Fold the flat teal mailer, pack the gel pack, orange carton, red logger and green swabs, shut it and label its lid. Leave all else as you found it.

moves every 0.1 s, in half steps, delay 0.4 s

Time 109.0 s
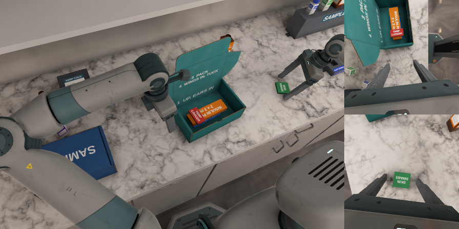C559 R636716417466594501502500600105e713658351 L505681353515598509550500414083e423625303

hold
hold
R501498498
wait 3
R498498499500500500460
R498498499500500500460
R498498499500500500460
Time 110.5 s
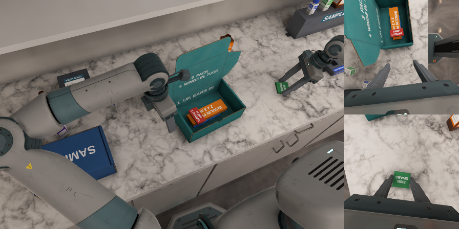C559 R636717418466594501502500600059e713659351 L505681353515598509550500414083e423625303

R500466497
hold
hold
hold
hold
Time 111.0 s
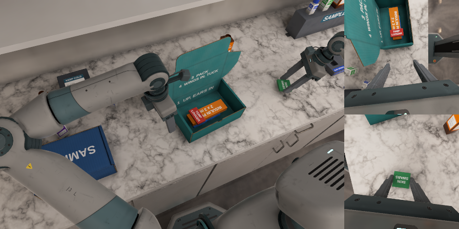C559 R636712418466594501502500600058e713658351 L505681353515598509550500414083e423625303

R452478479500490500500e483496525
R405458460500482500500e466494548
R369442444500474500500
R357436439501470498500
R354436436500470500500
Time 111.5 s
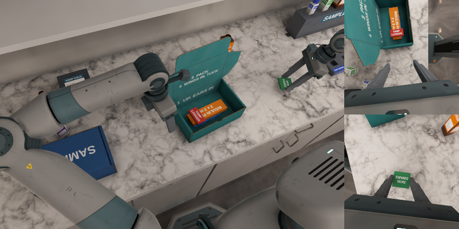C559 R635709417466594500501500600058e712657352 L505681353515598509550500414083e423625303

R354438436500470500500
R354440436499470502500e404488591
R351444436500468500500e396482592
R350452435500468500500
R348464434500470500500
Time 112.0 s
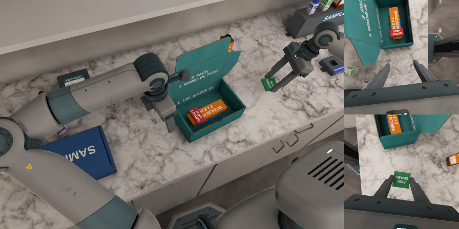C559 R610699407467594495484500599058e703657364 L505681353515598509550500414083e423625303

R350482435500470500500
R356500437499472502500
R375522446499476502500
R401540458499482502500e412520537
R436566473499488502500
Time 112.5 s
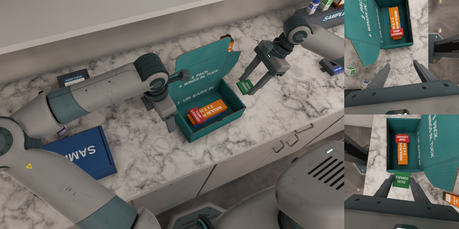C559 R580689394469594488463500593058e681653382 L505681353515598509550500414083e423625303

R465584485
R487584491
R497570495
R500544497502500501500
hold
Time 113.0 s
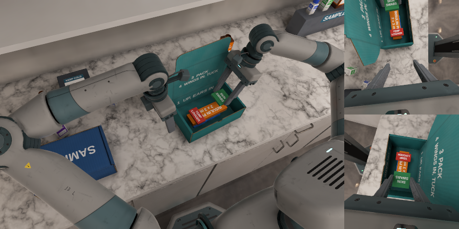C559 R558696386471594483450501587058e660656393 L505681353515598509550500414083e423624303

hold
hold
hold
hold
hold
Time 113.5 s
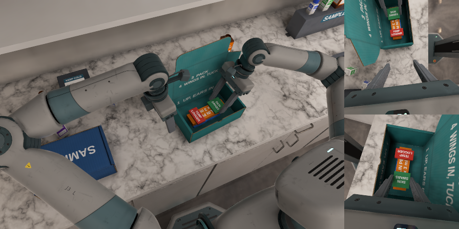C559 R557708385470594483450500586058e659663392 L505681353515598509550500414083e423624303

R501498498
hold
hold
R501498498500500500514
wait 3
R501480498
R501446498
R501414498
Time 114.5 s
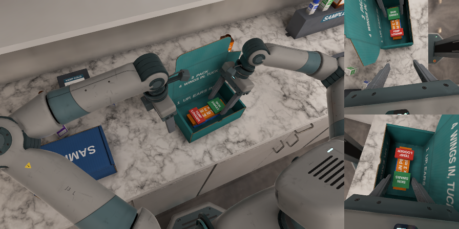C559 R557708385470594483450500586072e660663392 L505681353515598509550500414083e423624303

R500394497
R501408496
R500440497
R500472497
hold
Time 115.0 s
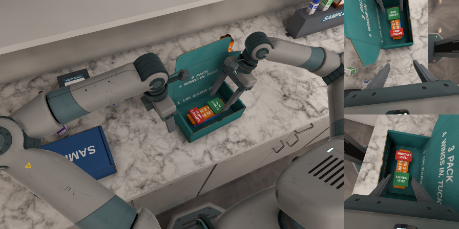C559 R557699385470594483450500586072e659660393 L505681353515598509550500414083e423624303

hold
hold
hold
B494497504
B483491511
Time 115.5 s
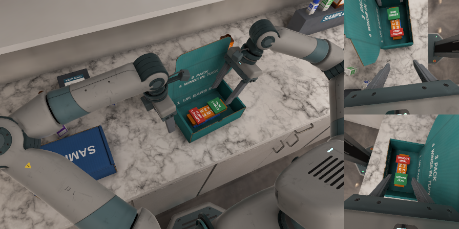C559 R557690385471594483450500586072e657654393 L505681353515598509550500414083e423624303

B471484519
B461479525
B453474531
B448471535
B445469537
B445469537
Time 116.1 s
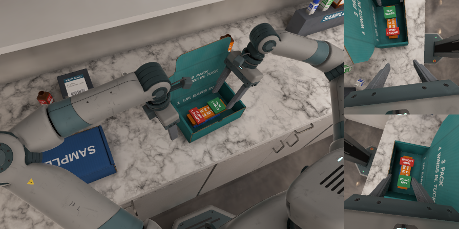C559 R559690376472594481445500584072e659654389 L509681341515598510555500416083e430624287

B447470535
B452473532
B459477528
B468482522
B479489514
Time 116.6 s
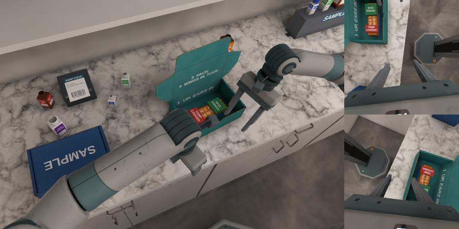C559 R568690355474594478436500577072e665654381 L523681314514598512564500423083e448624255

B491495506
hold
hold
hold
hold
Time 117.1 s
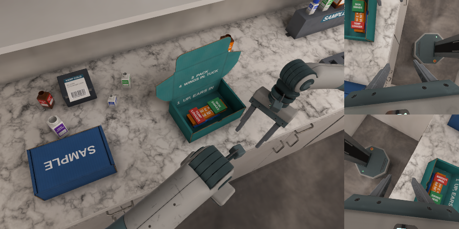C559 R576690341475594476430500571072e670654374 L534681297512598513570500429083e466624229

hold
hold
hold
hold
hold
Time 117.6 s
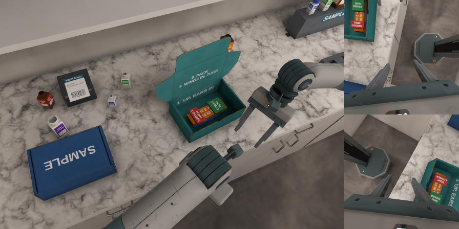C559 R576690341476594476430500571072e670654374 L534681297513598513570500429083e466624228

R503498497
hold
hold
R506482545502504510467 L480486541506504502460
R513464591505508518500 L462472583512508505460
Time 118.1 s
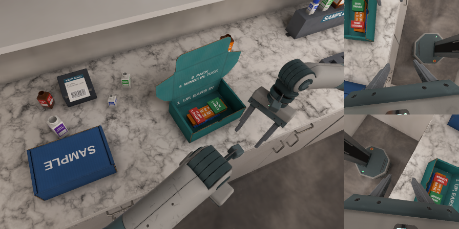C559 R576690342476594476430500571072e671654374 L533681297513598512570500429083e466624228

R519450631507512525500 L447462618515510508471
R522446644508514528500 L441460632516512509500e519496551
R521444646508514528500 L439458633516512509500e522494554
R521442646508514528500 L437458633517512507500e525494556
R520442645508514528500 L435456632519512509500e527498558
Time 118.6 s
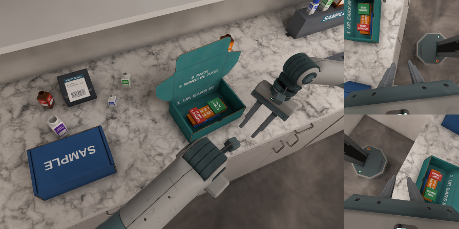C559 R577687350470593478432495573039e674654374 L530679305512598516568503427040e467624230

R520442645508514528500 L435458635519512509500e530498560
R520444645508514528500 L435458635519512509500e534498567
R518446646508512528500 L438458635519512509500e537498570
R511454648506510527500 L438460635519512509500e542500574
R503464646503506524500 L441462634519512509500e549502580
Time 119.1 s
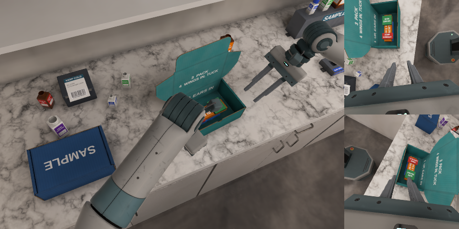C559 R580675380451586485441480578039e688654372 L517671332509596525561514422040e471623241

R483490629500502518500 L448470638517512507500e560502587
R466514606495498512500 L456482632516512506500
R466520566496498507500 L472490595512510505500
L484496552
hold
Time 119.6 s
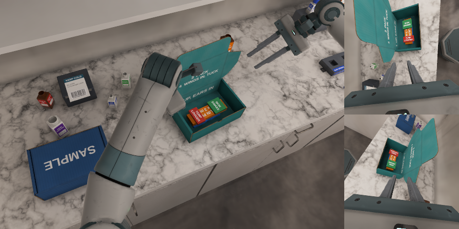C559 R583666410435575491451468581039e690654371 L505663360507593535553526420040e479623255

R497496495
hold
hold
hold
hold
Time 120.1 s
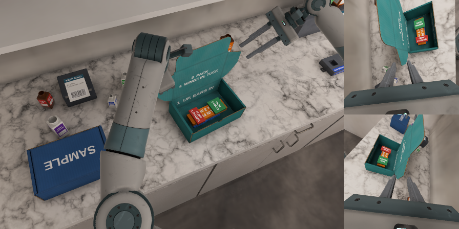C559 R579669422432572489452467581039e680655373 L500661375507591540548532419040e487623266

R497498497 L501498498
L503498497
hold
hold
R498498496
hold
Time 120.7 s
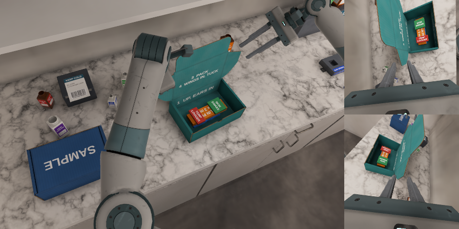C559 R578669422432572489452467581039e680655373 L500661375506591540548532419040e487623266

hold
R494506495497502497500 L500512506498500499500
R488518495494502498500 L500526516496502499500
R477530493493502496500 L503542521494502498500
R470540489 L506552521
R465542482 L509556514498502499500
R467540477 L513552503
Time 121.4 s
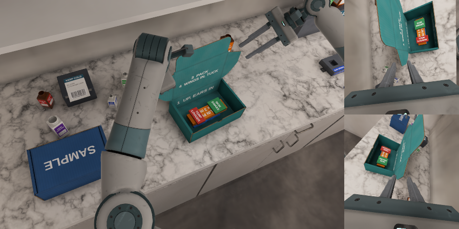C559 R578670422432572489452467581039e679655374 L501662376507591540548532419040e488624267

R482528469e504518498 L518538486
R499518462e522514496 L522524469
R513510458 L525514456
R518506458 L529510451e472502468
R513504467 L520506462
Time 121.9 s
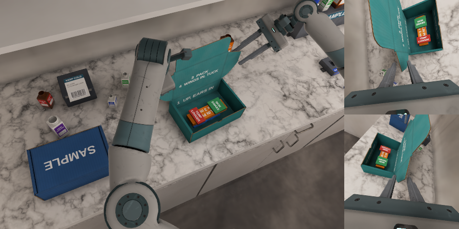C559 R572677420433573487452471583039e676658374 L502672380508592537548529417040e490629271

hold
hold
L501500496
hold
hold
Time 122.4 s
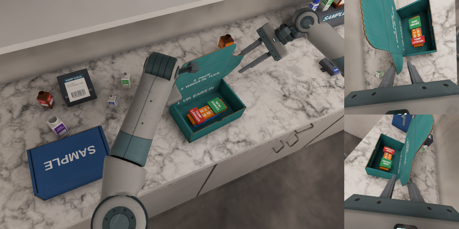C559 R574680413433573487452471583039e683661373 L507676373508592538548530417040e484630265

hold
R500496497
R501494496 L501496496
hold
hold
R501496496
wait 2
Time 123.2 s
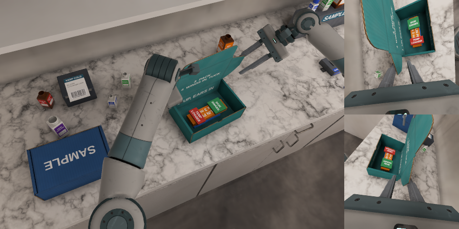C559 R574681412433573487452471583039e683661373 L507676372508592538548530417040e484630265

R500498494499506502460 L502498491501492498460
R499498492497514503500 L503498487503484497500
R503500487495530506500 L506500484502468491500
R505502483492544509500 L506500484503454487500
R504502480489556512500 L510502485505444483500
R504502477488560514500 L513502485506438481500
R501502474488564514500 L515504486506436481500
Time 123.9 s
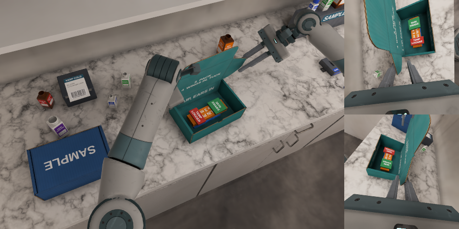C559 R574681411432572489456472585002e686662372 L508676372507592539552530420040e483630263

R500502473488564511500 L516504488503436481500e503490500
R495500472486564509500 L516502490503434481500
R494500473486564509500 L518500492503434484500
R491500474486564509500 L518500495503434484500
R488500474486564509500e470504511 L520498496503434484500
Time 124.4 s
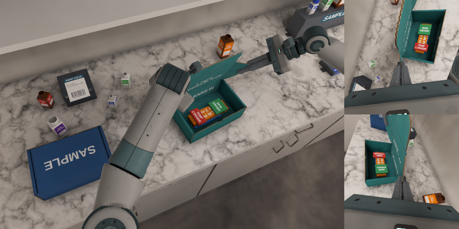C559 R575682408426567510490476597002e698664368 L510677369502590543579525444002e481630261

R486498477486566509500e447502518 L520498499502434486500
R484496478488566508500 L520498502503434487500
R483496480488566508500 L520500504503434487500
R480496480489566509500 L520500504505434488500e536484534
R480496480491566511500 L520498504505434488500e539482537
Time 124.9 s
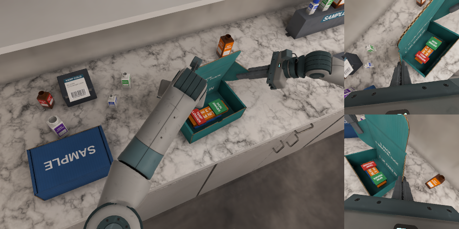C559 R574682403432563536536486592002e700665368 L514677368493590544598514487002e482627262

R480496480494564510500 L520500504508436491500
R486500480501550514500 L518502500512448495500
R493506481510536516500 L517508493520462502500
R500512482520520517500 L513514485526478510500
R506514481527510518500 L514518478529488515500
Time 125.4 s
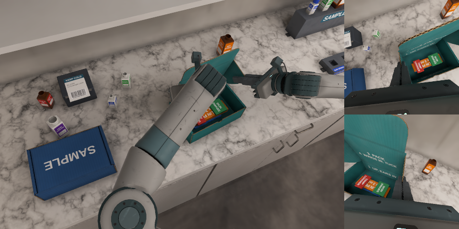C559 R570682400450563560575496566002e683666372 L518677369483590540594504533002e489624268

R509518481530504518500 L511522475532496518500
R510520482530502518500 L511524475534498519500
R509522484531502519500e523550486 L510526477534498519500e485518490
R509524484531502519500 L508528478534498519500
R508524485531502519500 L508528478533500521500
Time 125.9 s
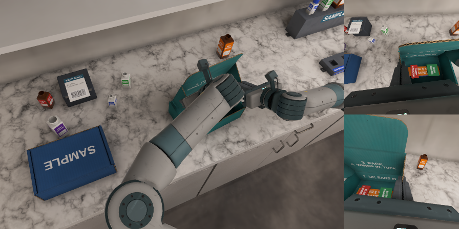C559 R569684396460552575589502545002e672672373 L522679369471584546583498556002e490623269

R508522485530502518500 L507528480530500518500
R506516490521500513500 L505520486522498514500
R504508493 L502512491513498506500
hold
hold
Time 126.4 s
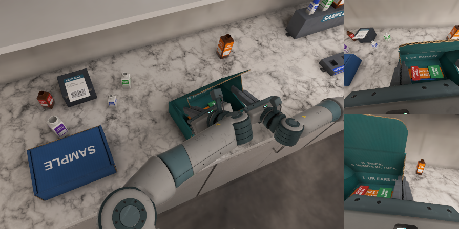C559 R571689394455528585589504546002e678683370 L524684365461566564583496555002e487626267

L498500496
hold
L498500496500498500514
hold
L500498497
hold
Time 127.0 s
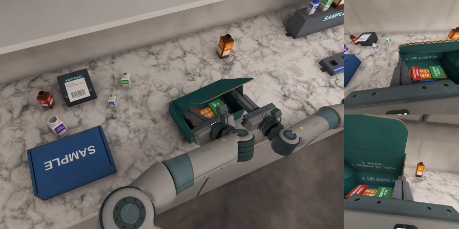C559 R571691393454517587589504546002e680688368 L525687363457557570584495555002e486630268

L508488488502502501500
L515476471500502503500
L524462454499504504500e499468489
L527456444497504503500e502458486
L516458439497504503500
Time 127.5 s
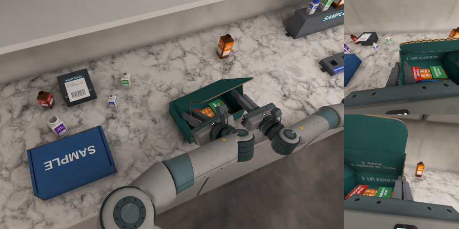C559 R571691393454518587589504546002e679687368 L525687363457557570583496555016e486630268

L493464438497504503500
L488464441493510508500
L505452451488520516500
L540438463480534525500
L571424474475544534500e533410486
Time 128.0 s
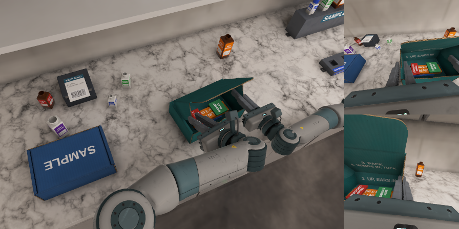C559 R571691393454518587589504546002e679687368 L529680354457557570585498553016e486624265

L583416485473550537500e546402490
L583416496471552539500
L573418511471552539500
L563422526473552537500
L551428539476550537500
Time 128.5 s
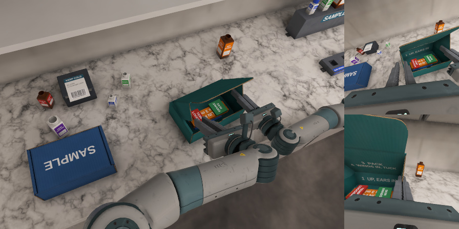C559 R571691393454518587589504546002e679687368 L534669346463559572592516535016e485613258

L540434551477548536500
L530442560478546534500
L523448568479544533500
L517460571481544531500
L515470574482544532500e535498533
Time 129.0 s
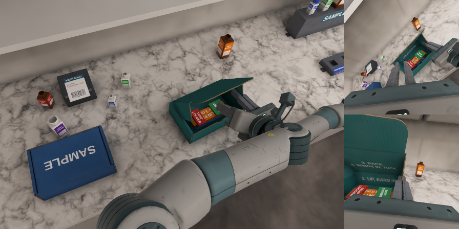C559 R571691393454518587589504546002e679687368 L548653350472564571590544495016e495596257

L512484577482544532500e537504540
L512498580481544534500
L511512581479544533500
L511524581478544534500
L507524568483538528500
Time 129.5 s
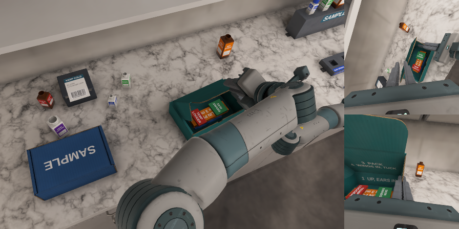C559 R571691393454518587589504546002e679687368 L552645365479569569571559462016e502593261

L504516541490524518500
hold
hold
hold
hold
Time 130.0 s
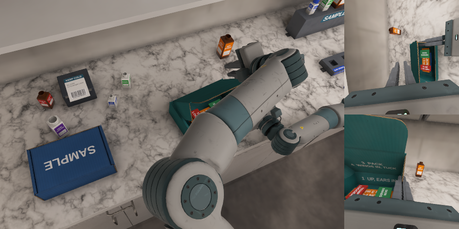C559 R571691393454518587589504546002e679687368 L554648381482575564542564436016e511596272

L508514485500500500540
L512528474500500500540
L518534465500500500527
L518532465
L518528468
L515532471e497502500
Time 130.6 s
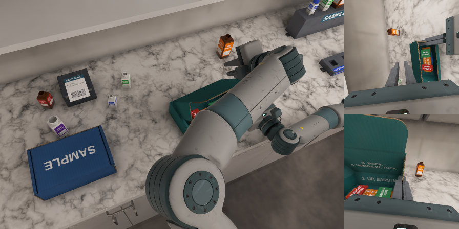C559 R571691393454518587589504546002e679687368 L554649382483575563539564434033e512597274

L514536475
L511540478
L509544481
L505546486
L502548491
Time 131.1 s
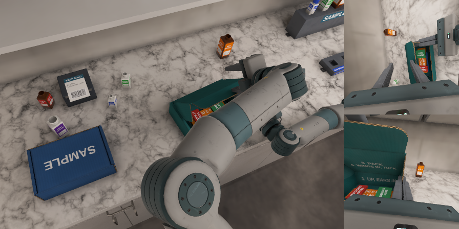C559 R571691392453517587588505547002e680688367 L558655377483575564539565435059e510598273

L498548496
L495548503
L491546511
L488540516
L486532519
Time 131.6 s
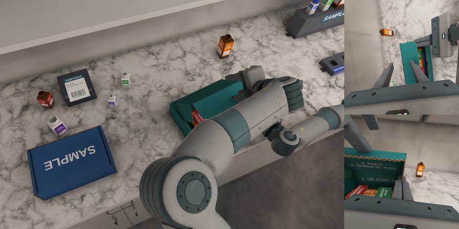C559 R571692392453516587588505547002e680688367 L559663375483575564539565435059e509600274

L484526521
L483520522
L492508509
L502498491e504494498
L511486478
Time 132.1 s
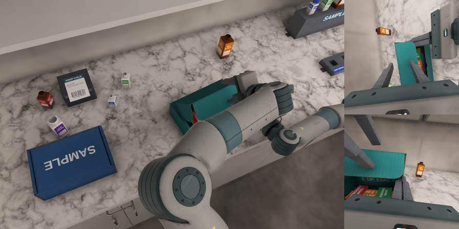C559 R571691393453518587588505547002e680688368 L557672378483575564539564434060e508606277

L514478472
L514468472
L511464475
L507470483
hold
